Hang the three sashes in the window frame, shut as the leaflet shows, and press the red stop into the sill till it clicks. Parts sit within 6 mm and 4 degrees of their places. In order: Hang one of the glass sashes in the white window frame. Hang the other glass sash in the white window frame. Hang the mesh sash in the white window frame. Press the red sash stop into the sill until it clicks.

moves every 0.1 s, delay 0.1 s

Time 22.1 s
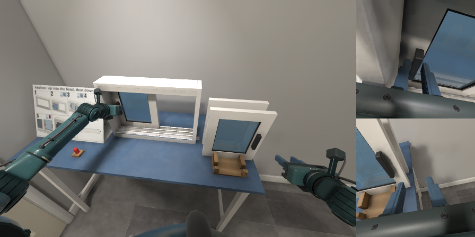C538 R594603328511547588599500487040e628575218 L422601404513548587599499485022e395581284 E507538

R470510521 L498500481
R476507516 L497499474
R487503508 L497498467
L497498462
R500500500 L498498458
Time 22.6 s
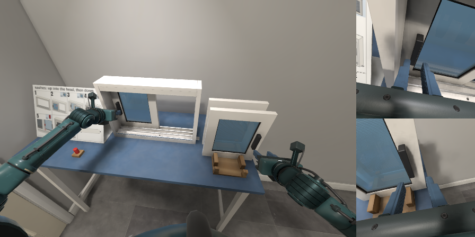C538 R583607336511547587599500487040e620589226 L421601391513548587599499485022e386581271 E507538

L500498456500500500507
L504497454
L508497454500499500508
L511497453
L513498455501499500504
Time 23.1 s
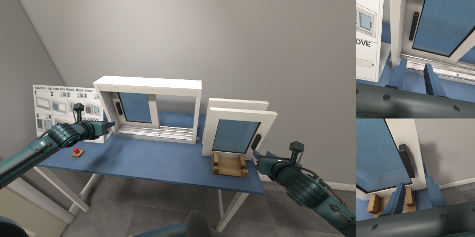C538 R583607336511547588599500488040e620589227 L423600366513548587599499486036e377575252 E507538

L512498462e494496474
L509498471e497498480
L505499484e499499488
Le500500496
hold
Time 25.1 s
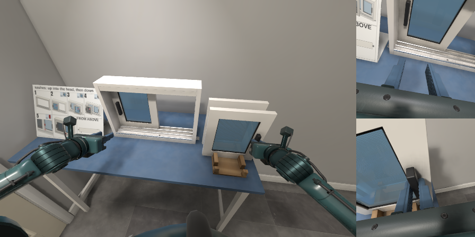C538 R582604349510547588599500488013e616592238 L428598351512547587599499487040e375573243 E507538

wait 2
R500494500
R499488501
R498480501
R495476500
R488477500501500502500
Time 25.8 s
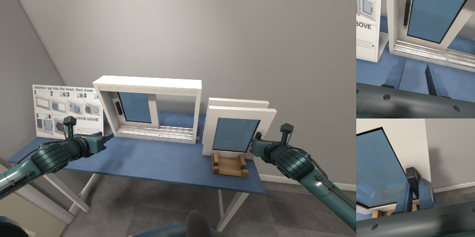C538 R581600349511548587599498488012e617591241 L428598350512547587599499487040e375573243 E507538

R479479500499500503500
R467484500497500504500
R458490500496499504500e478510529
R452494501497500503500e471512532
R448497501496500503500
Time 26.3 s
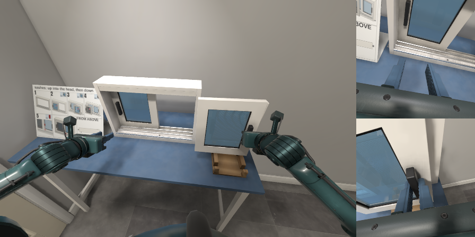C538 R566593349512554583599497488012e606595256 L428599350512547587599499487040e375573243 E507538

R444498501495499503500
R444499501496499505500
R445501502497499506500
R446503503496499505500
R448505505495499503500
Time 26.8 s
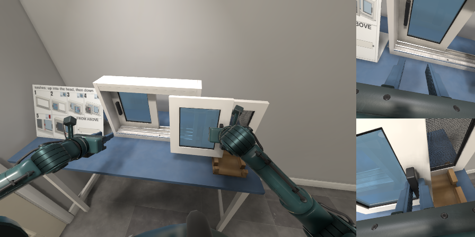C538 R538593350510563577599499487012e582599273 L428598351512547587599499487040e375573243 E507538

R449508506494499503500e459496521
R454509506495499504500e464495516
R459510506496499504500e467495511
R466509506497499503500
R473507505497499503500
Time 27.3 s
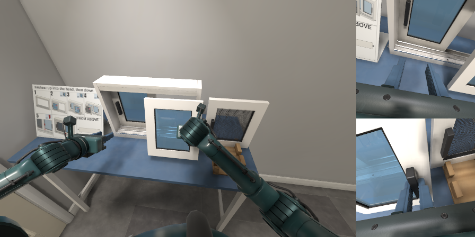C538 R513599354509572569599499488012e562596281 L428598351512547587599499487040e375573243 E507538

R481505503
R488502502500500503500
R494499501
hold
hold
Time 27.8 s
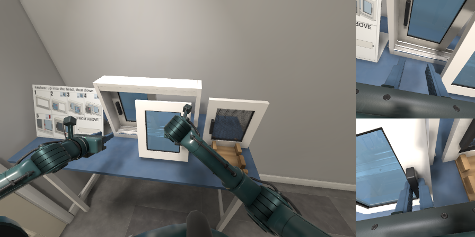C538 R505602355509574566599499488012e557595282 L428598350512547587599499487040e375573243 E507538

hold
R502498508501500503500
R504498518
R506497525501500503500
R506497528
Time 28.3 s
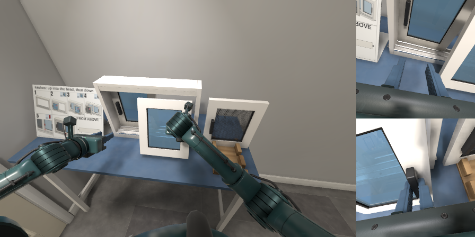C538 R507602362508575566599500488012e557593285 L428598350512547587599499487040e375573243 E507538

R506496528502500504500
R505496524
R504494519
R502492512
R501490506
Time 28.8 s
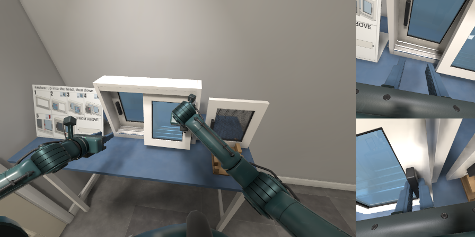C538 R510600374507575566599501488012e556588289 L428598350512547587599499487040e375573243 E507538

R500489502503500502500
R500489502504500502500
R500490504506500502500
R501492508508500501500
R502494510510500501500
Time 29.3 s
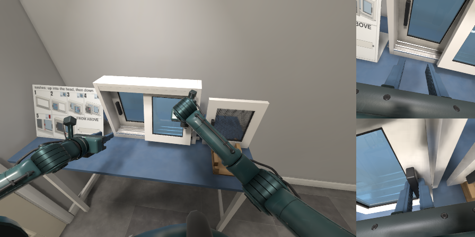C538 R510596377507570571599502488012e556587289 L428598350512547587599499487040e375573243 E507538

R502496512512500501500
R502497512513500500500e506502499
R501498512512500500500
R501499511512500501500
R501499509511500502500
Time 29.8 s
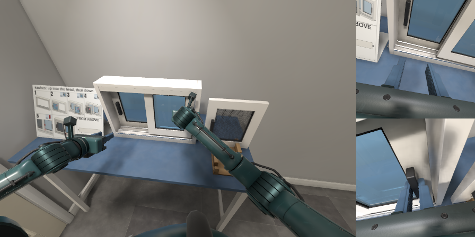C538 R511596384510553584599501488012e559589288 L428599350512547587599499487040e375573243 E507538

R501498508509500502500
R500498504505500502500
hold
hold
hold
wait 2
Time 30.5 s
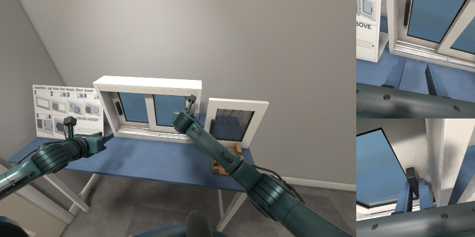C538 R511596386510547587599502488012e559590288 L428599350512547587599499487040e375573243 E507538

R499496499
hold
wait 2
R500499499
R501500499502500502500
R502503499
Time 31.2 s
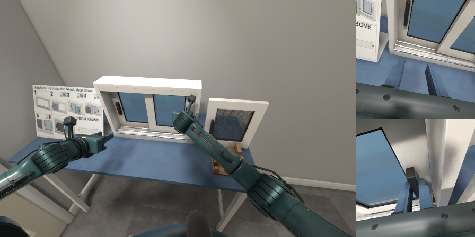C538 R511597386510547588599502488012e559590287 L428599350512547587599499487040e375573243 E507538

R502505499501500501500
R502504499501500500500
R503503499
R504501499
R505500499
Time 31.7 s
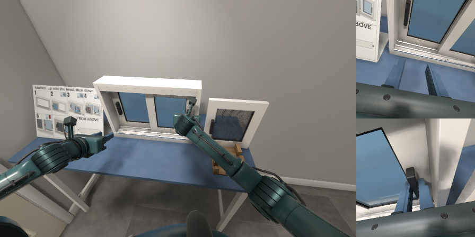C538 R513599386510547588599501488012e560591287 L428599351512547587599499487040e375573243 E507538

R503499499
hold
hold
R502500500500500499514
R501500500500500500509
R500500499
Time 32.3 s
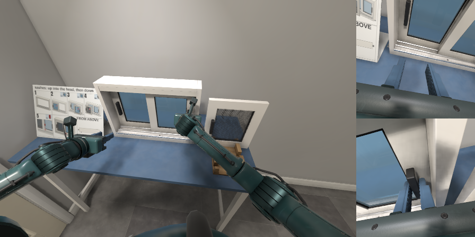C538 R513599386510547588599500489021e561591287 L428599351512547587599499487040e375574243 E507538

R499501498500500501500
R498501495
R499501489 L502500500
R497500480 L512501501
R495499474e506510492 L523502502
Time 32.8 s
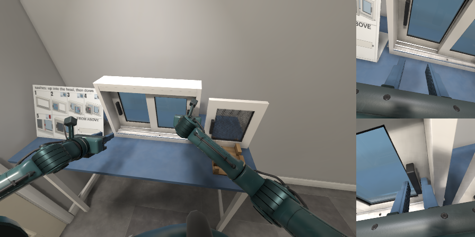C538 R512599381509547588599501489021e562593284 L430599351512547587599499487040e376575244 E507538

R495498468e507511490 L534502503
R498497465e508512487 L543503504
R508498468e514511486 L549503504
R522499474500501500504e523510485 L552504504
R537500481e533508483 L554504505
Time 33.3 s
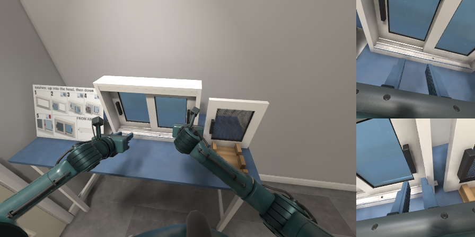C538 R515597364509547588599502489025e570599277 L453600353512547588599499487040e392595257 E507538

R547500486e540504481 L554504504
R552501488e544501479 L554504504
R554501489500500499504e545498477 L554503504
R553501490e544495475 L553503504499500500500
R553500489e543492473 L553504504
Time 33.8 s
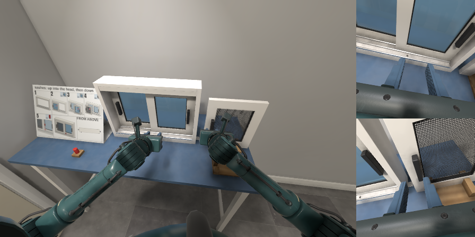C538 R542598357510547588599501489029e593600265 L482602355512547587599499487040e419608270 E507538

R554500489500501500500e542488471 L553504504500500500500
R553500489500501500505e541485470 L553504504
R553500489e540481469 L552504504
R552501489e538477467 L552504504500500500500
R552500489 L552503504
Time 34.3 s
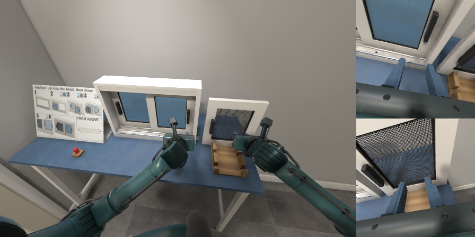C538 R571598351510547588599501488034e615590249 L511604358511547587599500488040e445609278 E507538

R553500489500501500504 L552503504
R553500488 L550504503
R550500489 L546503503
R543500491 L538502503e531487507
R532500493 L528502502e521489506
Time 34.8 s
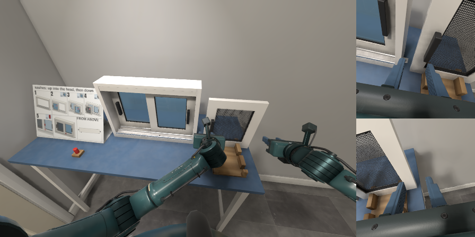C538 R598599345511547588599501488038e630573232 L536606360511547588599500488040e466604281 E507538

R518500496 L515502501
hold
L500500500
L499501500500500501500
hold
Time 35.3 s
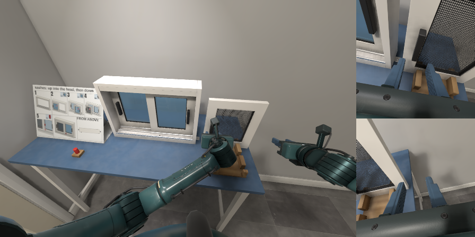C538 R602599344511547587599501487038e632569230 L540606360511547588599500488040e469602282 E507538

L500500500
hold
hold
R500501501
hold
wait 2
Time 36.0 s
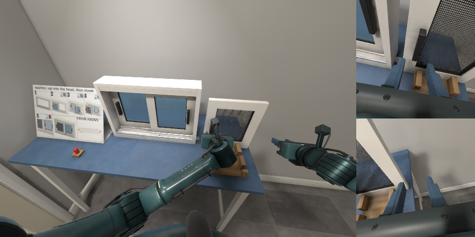C538 R602599345511547587599501487038e631569230 L540606360511547588599500488040e469602282 E507538

L501499506499500500496
L501499513499501499491
L502498517
L502499518500501500497
L502499516
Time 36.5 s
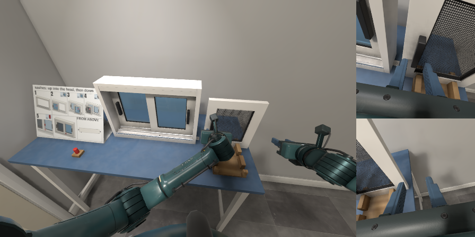C538 R602599345511547587599501487038e631569230 L541606367512548587599500487028e471599285 E507538

L501499514
L501500511
L502500508
L501500504
L500499501500500500497
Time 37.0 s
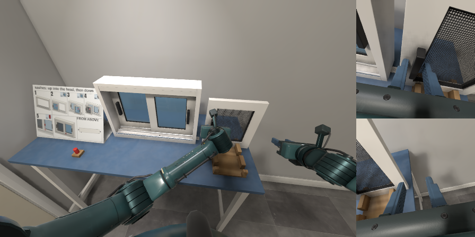C538 R602599345511547587599501487038e631569230 L542606372512548587599500486028e472597287 E507538

hold
L500500500500500500475
hold
hold
L500500500
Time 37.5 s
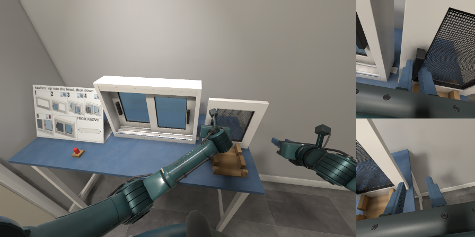C538 R602599345511547587599501487038e631569230 L542606372512548587599500486013e472597287 E507538

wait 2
L500494500
L500488500
L501480500
R500500499 L501476499
L499476495
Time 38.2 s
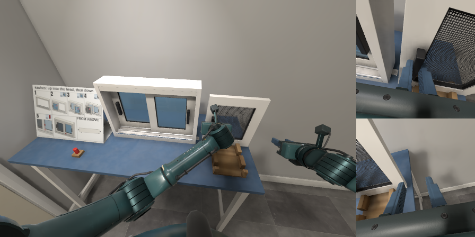C538 R602599344511547587599501487038e631569230 L542599372511548587599501487013e473595289 E507538

L497478489501500497500
L495482481e494505498
L492486477
L487492473500500500500
L481496471499500500500
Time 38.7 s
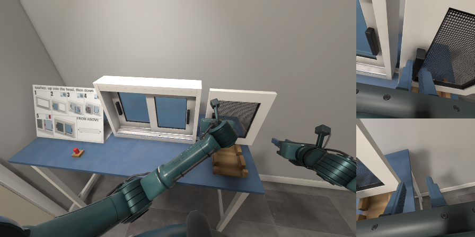C538 R602599344511547587599501487038e631569230 L538591362512548587599500486013e470598287 E507538

L473499475498499499500
L466501482497499499500
L457502491496500500500
L450503497495500500500e466510497
L447504501494499500500e464507499
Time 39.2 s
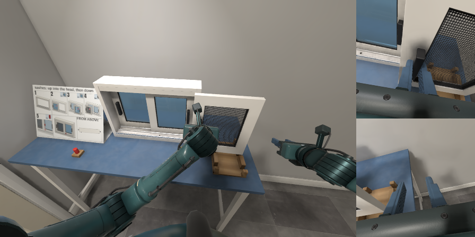C538 R602599344511547587599501487038e631569230 L518592354512555583599500485013e456605282 E507538

L446505503494499500500
L446504504494499500500
L445504504494499500500
L447504505495499499500
L448505506496499499500
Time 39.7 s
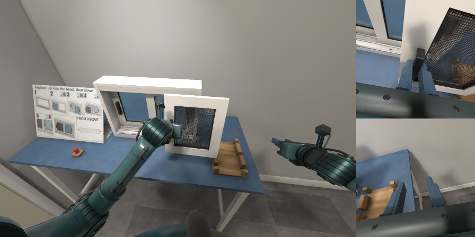C538 R602599344511547587599501487038e631569230 L489594355512565575599499485013e437607280 E507538

L448505507497499500500
L449506508497499500500e463496490
L448506508497499500500
L449506508498499500500
L449506508498499499500
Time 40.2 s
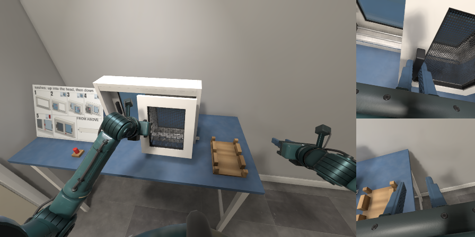C538 R602599344511547587599501487038e631569230 L461598360510569571599500486013e418605274 E507538

L449505509498499499500
L448505508498499500500
L449506508498499500500
L452505508498499500500
L457504507498499499500
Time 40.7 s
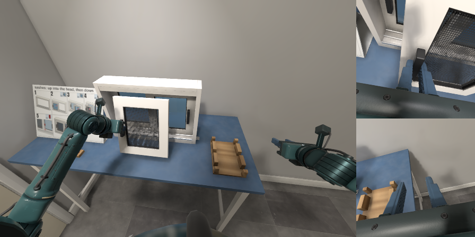C538 R602599344511547587599501487038e631569230 L433602364509573568599500486013e404600268 E507538

L465503505498499499500
L472503504
L480501503
L488500501500500499500
L495499500
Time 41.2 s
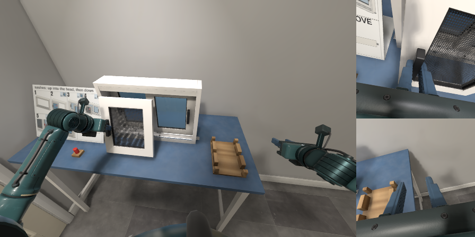C538 R602599344511547587599501487038e631569230 L419604366509575566599500487013e398597265 E507538

L499499500
L500499500500500499500
hold
L501498501
L502498509
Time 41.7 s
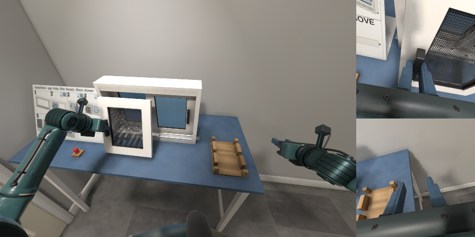C538 R602599344511547587599501487038e631569230 L419604367509575566599500487013e398597266 E507538

L503498517500500498500
L503498522
L503497523500500499500
L502495519500500499500
L501493512
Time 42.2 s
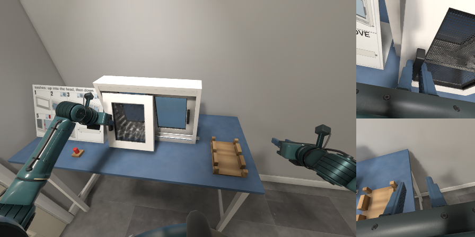C538 R602599344511547587599501487038e631569230 L420603377509576565599500487013e402594276 E507538

L501491506
L500490502
L500490502503500498500
L500490504506500498500
L502494508508500498500
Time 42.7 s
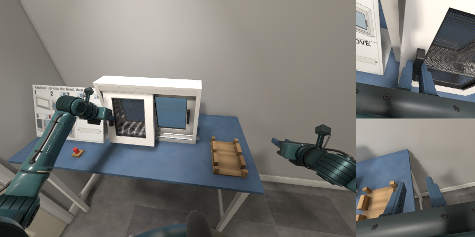C538 R602599344511547587599501487038e631569230 L420599380510573568599499487013e402593278 E507538

L502496511509500498500
L502497512510500497500
L501498512511500497500
L502499513512500497500
L502499512511500496500
